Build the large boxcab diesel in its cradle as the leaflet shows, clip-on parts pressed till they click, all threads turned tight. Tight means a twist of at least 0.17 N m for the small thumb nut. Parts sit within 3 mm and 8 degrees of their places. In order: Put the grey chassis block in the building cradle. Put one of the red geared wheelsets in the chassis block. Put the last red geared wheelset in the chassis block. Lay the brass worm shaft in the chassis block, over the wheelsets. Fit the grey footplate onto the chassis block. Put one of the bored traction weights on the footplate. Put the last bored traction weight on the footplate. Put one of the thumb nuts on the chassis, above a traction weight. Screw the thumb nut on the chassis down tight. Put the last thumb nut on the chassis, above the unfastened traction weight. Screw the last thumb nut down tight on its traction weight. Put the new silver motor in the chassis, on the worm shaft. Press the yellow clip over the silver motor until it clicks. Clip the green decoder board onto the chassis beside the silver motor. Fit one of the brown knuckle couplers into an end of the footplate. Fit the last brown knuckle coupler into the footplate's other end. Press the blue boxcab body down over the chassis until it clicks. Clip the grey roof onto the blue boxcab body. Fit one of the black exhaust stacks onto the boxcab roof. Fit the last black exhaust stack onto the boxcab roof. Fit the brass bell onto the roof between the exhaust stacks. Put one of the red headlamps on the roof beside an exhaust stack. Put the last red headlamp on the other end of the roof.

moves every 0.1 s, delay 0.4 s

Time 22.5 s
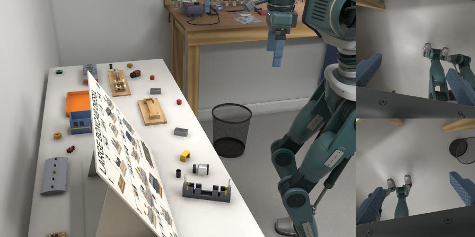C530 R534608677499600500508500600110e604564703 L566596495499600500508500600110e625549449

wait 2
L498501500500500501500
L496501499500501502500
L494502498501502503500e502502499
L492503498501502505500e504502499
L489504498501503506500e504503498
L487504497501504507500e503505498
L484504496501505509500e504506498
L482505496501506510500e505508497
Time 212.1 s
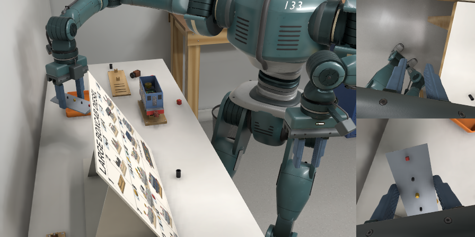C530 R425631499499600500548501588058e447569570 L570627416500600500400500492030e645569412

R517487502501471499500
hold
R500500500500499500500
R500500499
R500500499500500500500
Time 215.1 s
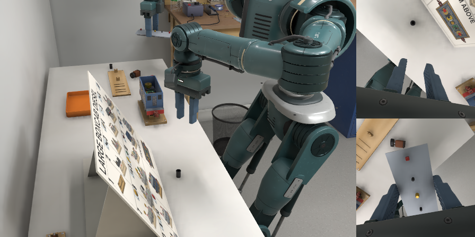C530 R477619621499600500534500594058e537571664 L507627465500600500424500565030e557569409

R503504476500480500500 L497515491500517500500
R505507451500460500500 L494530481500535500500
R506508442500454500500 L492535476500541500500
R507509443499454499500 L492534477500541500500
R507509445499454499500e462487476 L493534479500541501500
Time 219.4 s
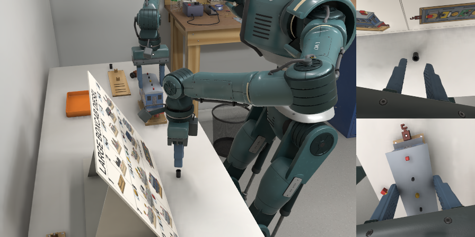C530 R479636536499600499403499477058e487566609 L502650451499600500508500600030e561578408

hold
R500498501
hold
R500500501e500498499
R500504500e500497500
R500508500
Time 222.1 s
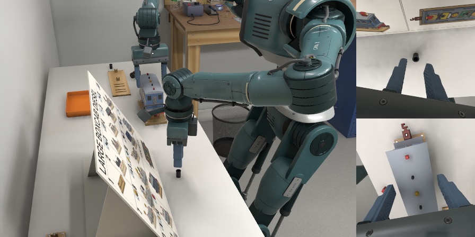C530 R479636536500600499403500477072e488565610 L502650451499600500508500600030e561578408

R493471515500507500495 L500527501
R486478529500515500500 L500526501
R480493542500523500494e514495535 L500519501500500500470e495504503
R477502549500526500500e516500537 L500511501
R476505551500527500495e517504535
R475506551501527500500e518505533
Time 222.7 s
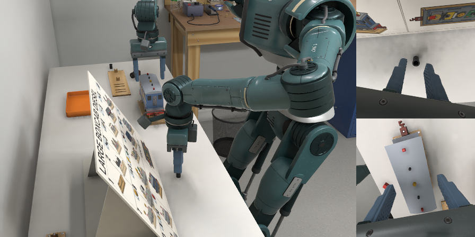C530 R478629539500600499402500482067e489562613 L502656451500600500508500600030e560580408

R475506551501527500496e518505529
R475507551501527500500e517506525
R475506550501527500495e517506523
R475506551501527500500e515504518
R475506551501527501495
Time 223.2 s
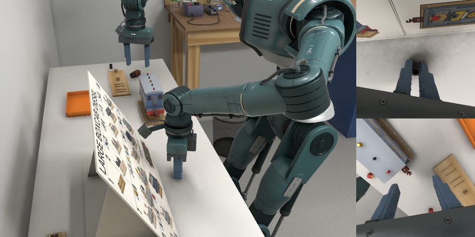C530 R465629566500600499405500530056e498563633 L501661451500600500508500600012e558581409

R475506550500527501500
R475506550500527500496
R475506551501527500500
R475506551501527500495e499502500
R476507550501527501500e497502498
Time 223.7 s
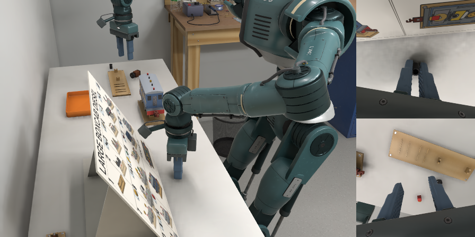C530 R451633594500600500433500574042e506566644 L501661451500600500508500600012e559582409

R476509547501526501497e494503494
R478514542501523500500
R482519535500518500500
R489528521500511501500
R495532508501504501500
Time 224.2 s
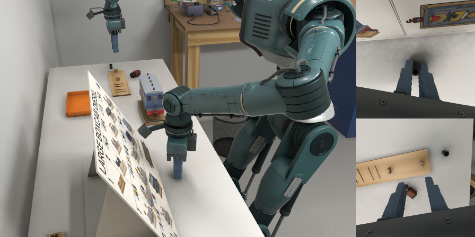C530 R438636623500600500480500598033e508568646 L501661451499600500508500600012e559581409

R499522501
hold
hold
hold
hold
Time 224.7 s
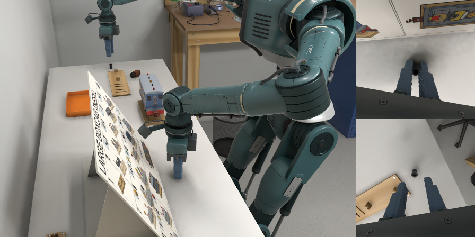C530 R430648638500600500509500600030e503575640 L501661451500600500508500600012e558581409

hold
R500500499
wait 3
R500500499 L500487500
L499474501
R500500499 L498466506500496500500
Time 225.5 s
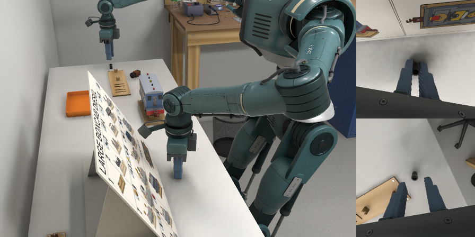C530 R430650638500600501508499600030e503576640 L501661451500600500508500600012e558581409

L496464513500490500500
L491469527500481500500
L487476541500472500500
L485481549500466500500
L484483551500463500500e459492526
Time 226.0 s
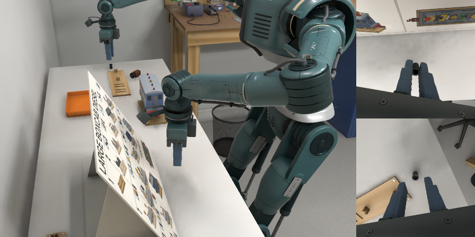C530 R430650638500600501508499600030e503576640 L501649453499600500503500600012e559578408

L483484551500462500500
L484484551500462500500
L484484552501462500500
L484484552501463500500
L483484551500463500500
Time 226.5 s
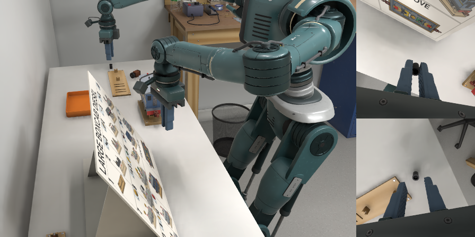C530 R430650638500600501508499600030e502576640 L493637477499600499447500585012e543574418

L483485551500463501500
L485486550500464501500
L486489547500466501500
L488499538501472501500
L491509527501479500500
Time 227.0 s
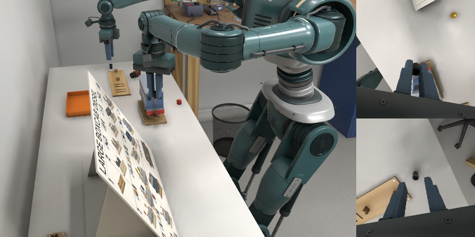C530 R430650638500600501508499600030e503576640 L484628505501600500404501529012e523571439

L495509514500488500500
hold
hold
hold
hold
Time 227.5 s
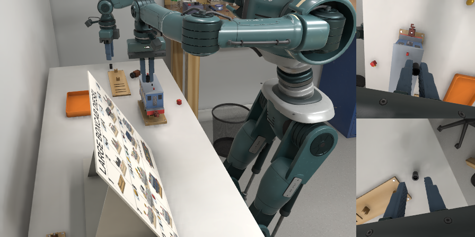C530 R430650638500600501508499600030e503576640 L478627526501600500403501478012e514570460

hold
L506505510
L511510518
L509510514
L503507505501500500500
L501506500
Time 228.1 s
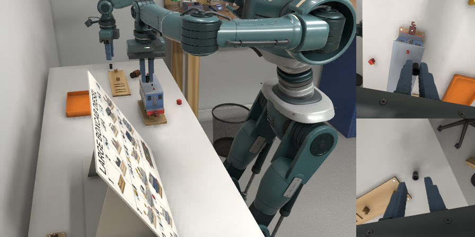C530 R430650638500600501508499600030e503576640 L478627526500600500403500476012e514570461

L500506499
L500507499
hold
hold
L500504499
